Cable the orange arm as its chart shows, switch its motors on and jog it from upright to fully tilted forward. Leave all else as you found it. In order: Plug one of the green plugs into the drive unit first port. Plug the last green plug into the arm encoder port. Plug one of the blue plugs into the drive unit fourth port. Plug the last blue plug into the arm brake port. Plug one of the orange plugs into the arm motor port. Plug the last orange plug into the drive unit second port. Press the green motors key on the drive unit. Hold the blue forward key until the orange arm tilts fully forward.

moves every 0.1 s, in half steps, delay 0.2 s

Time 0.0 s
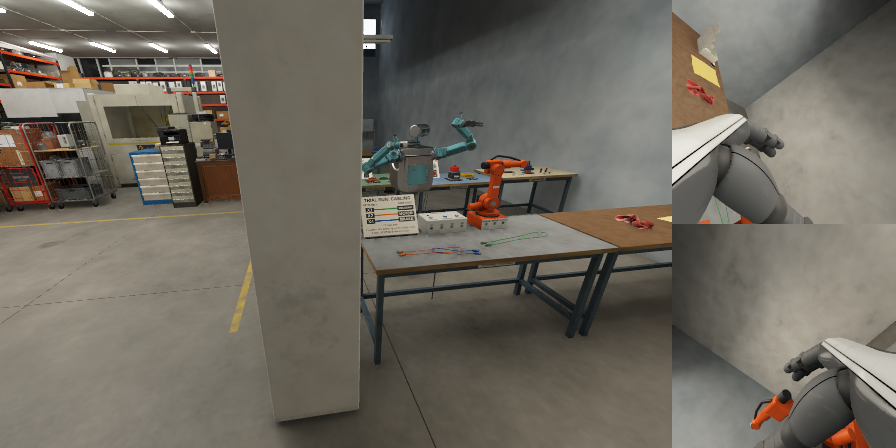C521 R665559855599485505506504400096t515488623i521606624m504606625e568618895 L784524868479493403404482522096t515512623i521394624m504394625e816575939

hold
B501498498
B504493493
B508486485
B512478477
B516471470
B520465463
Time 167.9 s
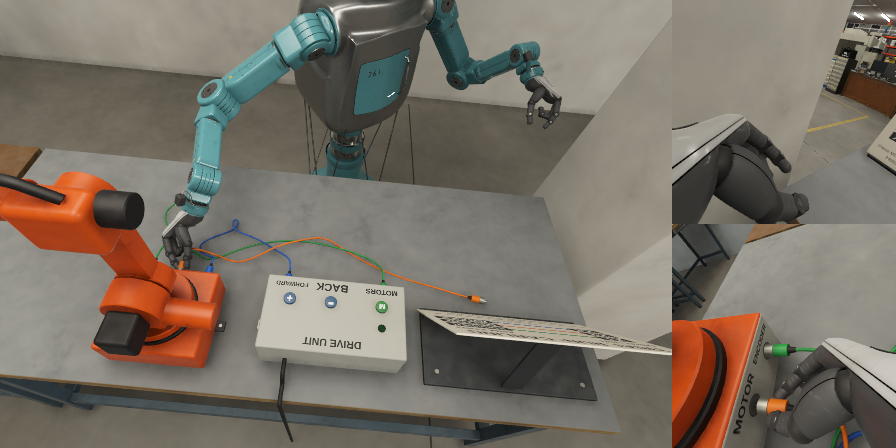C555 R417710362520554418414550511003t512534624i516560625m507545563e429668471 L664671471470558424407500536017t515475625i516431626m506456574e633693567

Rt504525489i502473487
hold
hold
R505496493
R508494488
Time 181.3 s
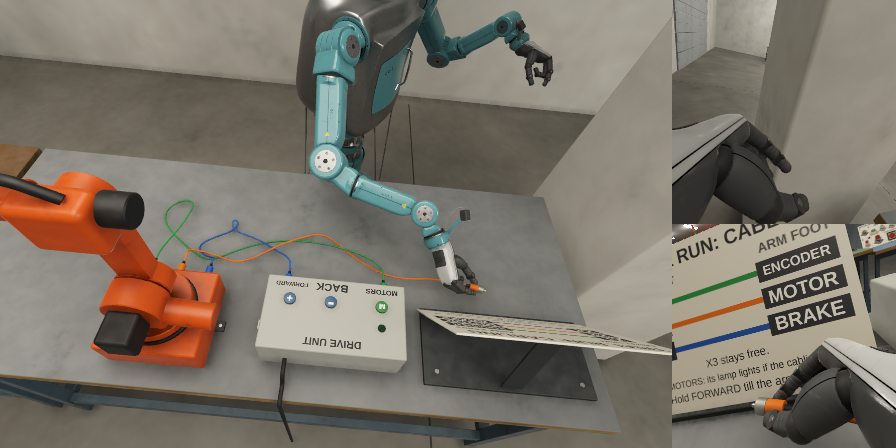C555 R599706351580555474464509407004t515532624i516559626m507545563e508676423 L681671525500558418400500500017t515475625i516431626m506456574e617693602

R424474518512536496500t503524491i505477490e454490501
R423476516512536496500t503526489i504474488e458492503
R421480518511536494500t504527489i505473487e463496505
R421484518509538492500e464496506
R424488518509538492500e470506514
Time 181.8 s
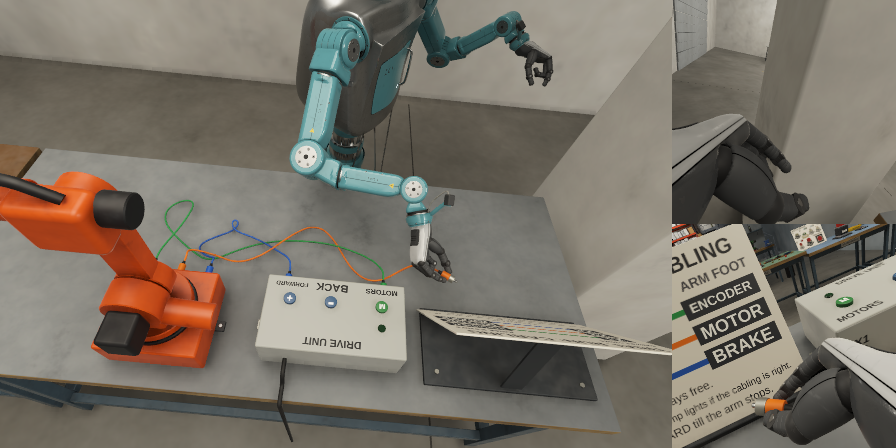C555 R579699356571555456437520425003t515533624i516558626m507545563e495675424 L681671525500558418400499500017t515475625i516431626m506456574e617693602

R426492517509536492500e481526528
R424498518509536492500e490544542
R423504516508538491500e496554549
R423508516508538491500e503556554
R423514516508538491500e510556559
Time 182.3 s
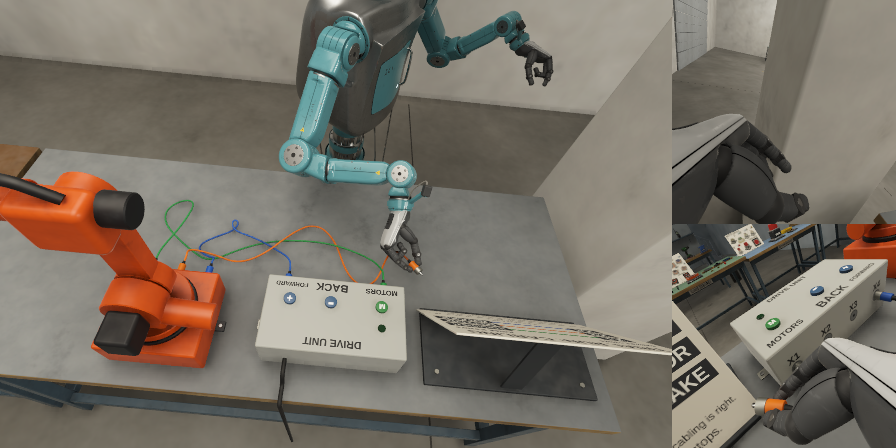C555 R558696360558554439419531450004t515533624i516558626m507545563e488679429 L681671525500558418400500500017t515475625i516431626m506456574e617693602

R423516516507538489500e515554563
R423518516504538489500e521554563
R426520517504538489500e528550563
R427522515504538489500e535544562
R435524506502536490500e540534552
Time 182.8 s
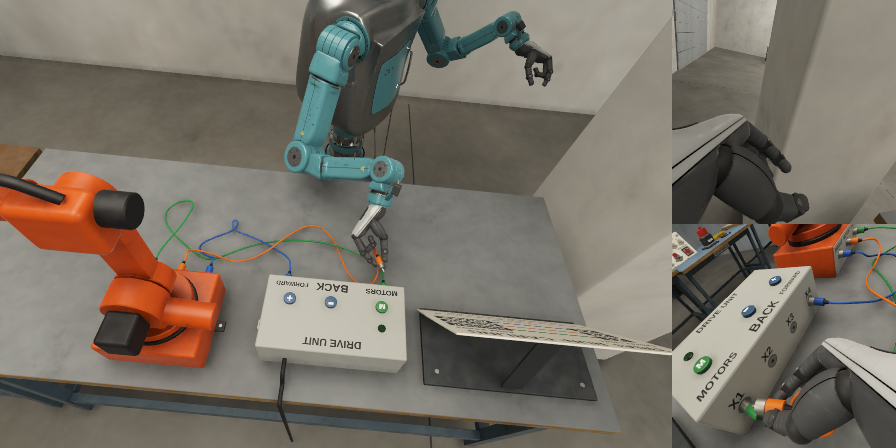C555 R538699364541553426411541480004t515533624i516558626m507545563e490693444 L681671525500558418400499500017t515475625i516431626m506456574e617693602

R448530490501532492500e543524534
R466538471502528493500e552516517
R485542456501522494500t503525490i505476489e552506497
R497534461500514497500t503527488i505473487
hold
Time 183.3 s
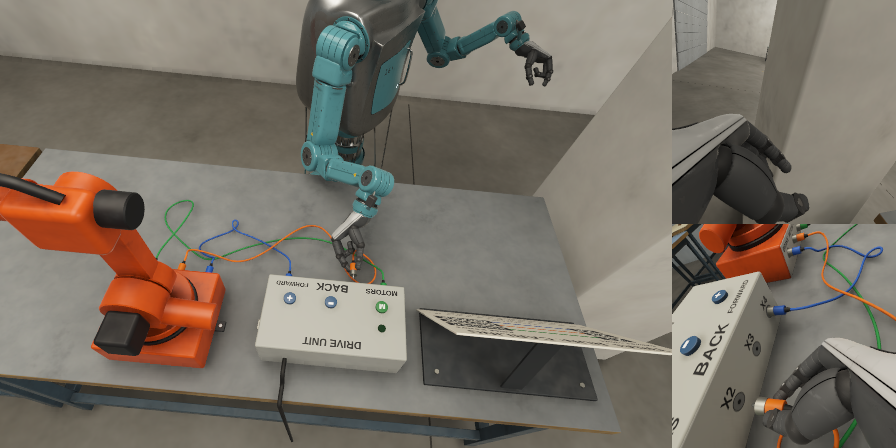C555 R524707362523552418413549507004t515533624i516558626m507545563e501701455 L681671525500558418400500500017t515475625i516431626m506456574e617693602

R499502496t503524490i505476489
Rt502517494i503483493
Rt501512497i502488496
R502500499
R502500493497502500500
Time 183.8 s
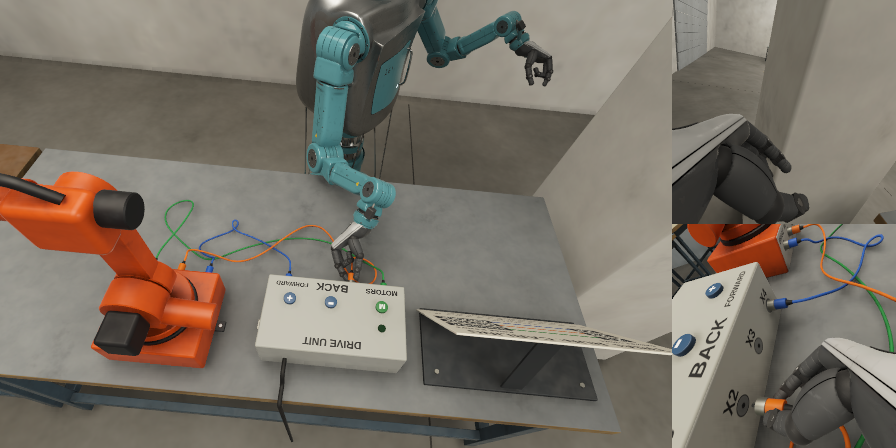C555 R524710358520552417414550510004t515533624i517559626m507545563e505701454 L681671525500558418400500500017t515475625i516431626m506456574e617693602

R502498490
R502498490
R500500490
R500500490
R500500490
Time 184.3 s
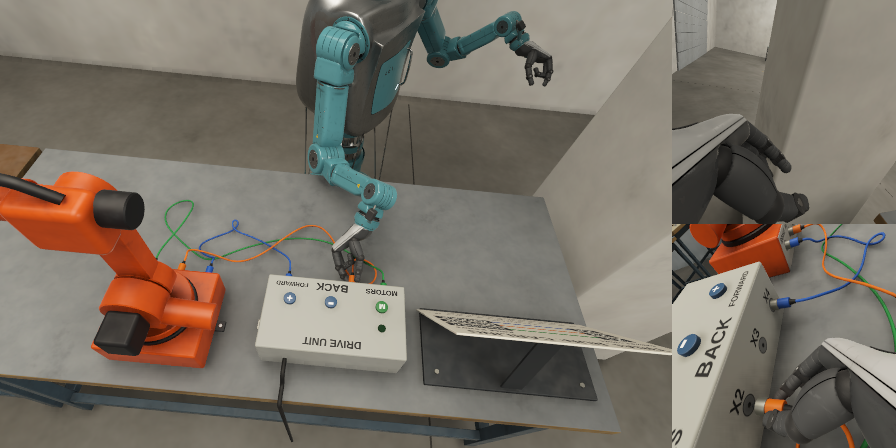C555 R524710356519551416414550510004t515532624i516559626m507545563e506700453 L681671525500558418400500500017t515475625i516431626m506456574e617693602

R500500490
R501500489t502514495i502486495
Rt503517494i503483493
Rt504520493i504480492
Rt504522492i504477490
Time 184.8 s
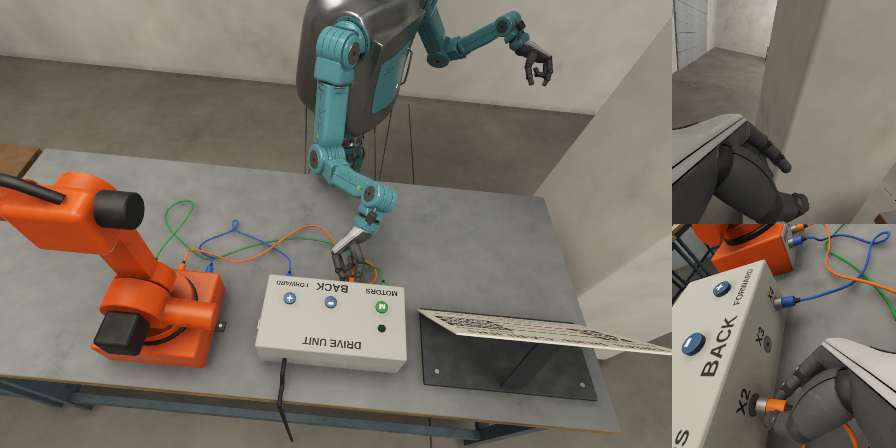C555 R524710354520551416414550511004t514533624i516559626m507545563e506700451 L681671525500558418400500500017t515475625i516431626m506456574e617693602

Rt504524490i504475488
Rt504526489i502472486
hold
Rt505526489i504472487
Rt506526489
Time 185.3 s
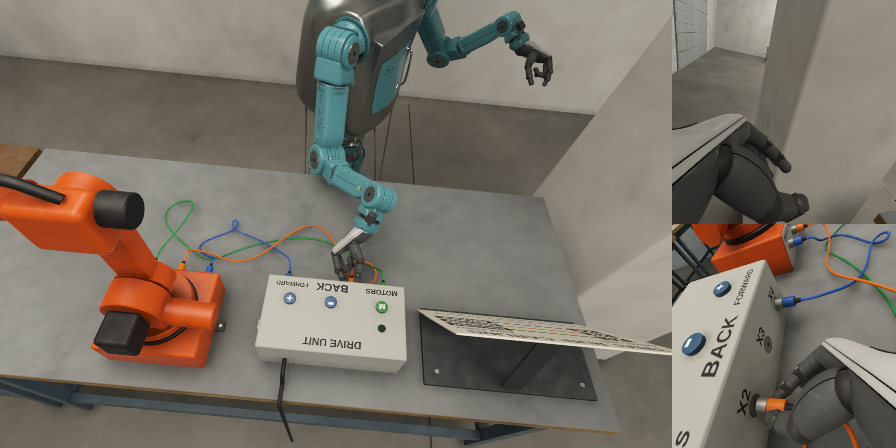C555 R524710354519551416414550511003t514534624i517559626m507545563e507700451 L681671525500558418400500500017t515475625i516431626m506456574e617693602

R502498493
R502496490
R504494486
R505496483
R503496482
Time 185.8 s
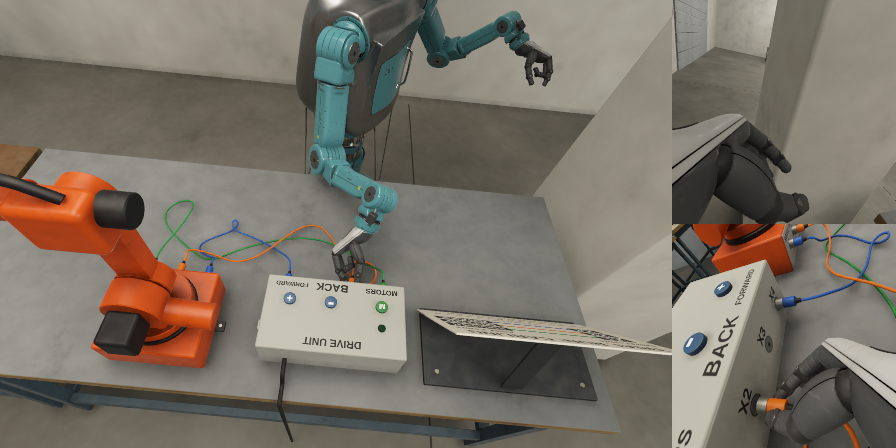C555 R524710354519552417414550511003t514534624i516559626m507545563e507699451 L681671525500558418400500500017t515475625i516431626m506456574e617693602

R504496479
R502496477
hold
Rt504525489
hold
